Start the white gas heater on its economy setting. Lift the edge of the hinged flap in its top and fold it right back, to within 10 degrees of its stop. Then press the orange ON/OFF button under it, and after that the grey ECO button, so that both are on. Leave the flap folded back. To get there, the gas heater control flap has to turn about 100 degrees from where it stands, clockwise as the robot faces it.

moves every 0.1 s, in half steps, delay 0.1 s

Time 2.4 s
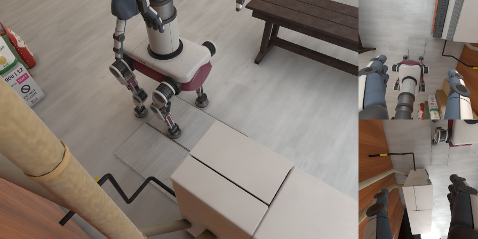C553 R466611405500600500561500579126t500425645i523574647m500574647r477574647e483509469 L551615457500600500439500421126t500576645i523426647m500426647r477426647e568546534

hold
R500506500 L500506500
R500518500e506516495 L501520498e510522497
R501534498502500501500e512532494 L501536498502500501500e519542494
R504550498e517544490 L503552500e526554492
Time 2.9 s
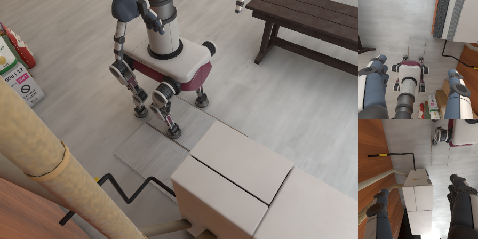C553 R465613405500600500561500579126t500425645i523574647m500574647r477574647e483510468 L551617457500600500439500421126t500576645i523426647m500426647r477426647e569548533

R504558498502500501500e518546486 L504560498502500501500e526556492
R500554500e518544486 L501556498e527552490
R498548499e518542488 L498550499500500503500e529550491
R501544498500500503500e523544492 L500544500e529546491
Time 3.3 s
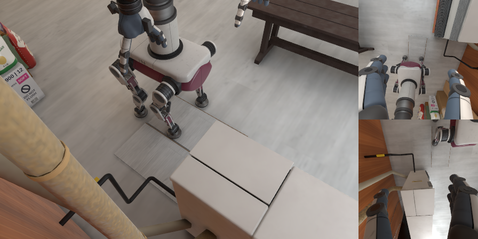C553 R466626405499600501561500579126t500425645i523574647m500574647r477574647e487519465 L551630457499600501439500421126t500576645i523426647m500426647r477426647e574560531

R502544501e535550493 L502544501e529546491
R500540500500500500500e537552493 L500540500e527542490
R500538500e537552493 L500538500e528542488
R498540499e543556492 L500538500e529542487
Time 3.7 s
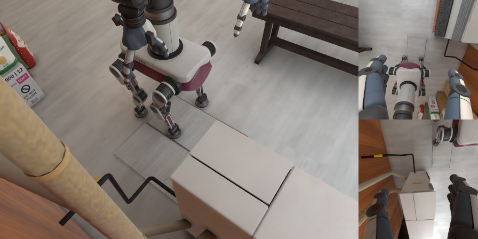C553 R466635405498600501561500579126t500425645i523574647m500574647r477574647e493530463 L552640457498600501439500421126t500576645i523426647m500426647r477426647e581569530

R499538502e547558492 L500534500500500497500e529540487
R499526502498500499500e550560496 L497524500e528534488
R497510500498500496500e533540502 L496506502498500499500e518518496
R498500503 L498496503498500499500
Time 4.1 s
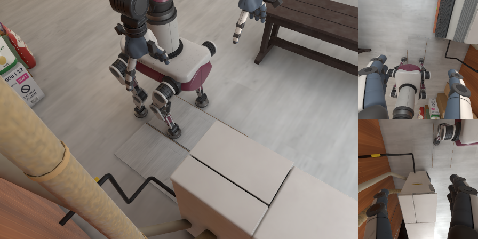C553 R466642405499600501561500579126t500425645i523574647m500574647r477574647e503542462 L551646457499600501439500421126t500576645i523426647m500426647r477426647e587578527

hold
hold
hold
R502504497
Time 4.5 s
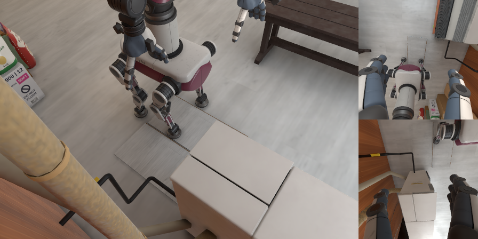C553 R465641405500600500561500579126t500425645i523574647m500574647r477574647e504543462 L551645457500600500439500421126t500576645i523426647m500426647r477426647e588577527

Re494494501
Re479482502
Re467474501
R505512496498500496500t500508500i500492500m500492500r500492500e464476491
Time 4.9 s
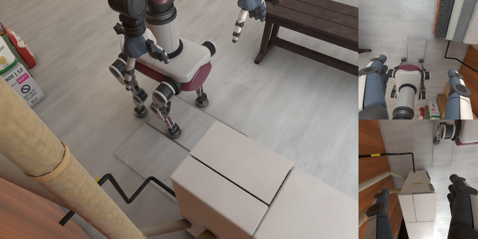C553 R465641405500600500561500579126t500425645i523574647m500574647r477574647e502542462 L551645457500600500439500421126t500576645i523426647m500426647r477426647e588578527

R510532490495498489500t500512500i500488500m500488500r500488500e463482473
R519558484493496485500i500489500m500489500r500489500e457490450
R531582478491496481500t500509499i500490499m500490499r500490499
R544592473487500481500t500507499i500489499m500489499r500489499
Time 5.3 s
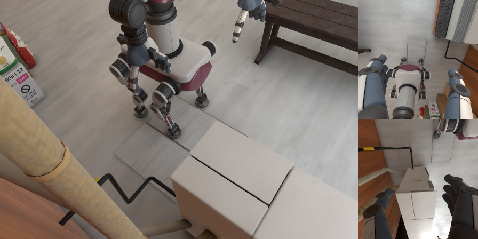C553 R469650402508600497560498580108t500436645i523562647m500562647r477562647e494538457 L551645457500600500439500421126t500576645i523426647m500426647r477426647e588578527

R553592471483502486500t500506500i500489500m500489500r500489500
R562586473481506492500t500506500i500488500m500488500r500488500
R569580476481508499500t500507500i500487500m500487500r500487500
R578570477482510504500t500508500i500488500m500488500r500488500
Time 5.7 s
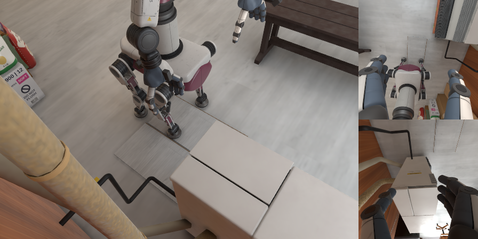C553 R481669396516598486562501579088t500442645i523548647m500548647r477548647e484540440 L551645457500600500439500421126t500576645i523426647m500426647r477426647e588577527

R588560480483512510500t500509500i500488500m500488500r500488500
R599552483482514514500t500510500i500495500m500495500r500495500
R608544487482512519500t500511500i500495500m500495500r500495500
R611536489484510523500t500511500
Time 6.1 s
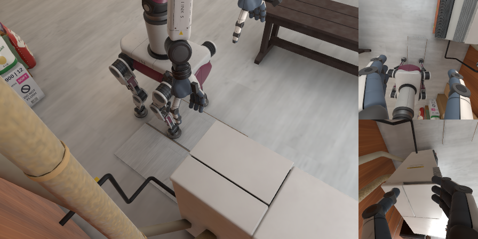C553 R497680392508596474567514573069t500450645i523537647m500537647r477537647e498551438 L551645457500600500439500421126t500576645i523426647m500426647r477426647e588578527

R614528489484510525500t500510500
R615522487486508527500t500501500i500498500m500498500r500498500
R616520490486504529500t500509498i500494499m500494499r500494499
R606528490489500532500t500501500i500499500m500499500r500499500
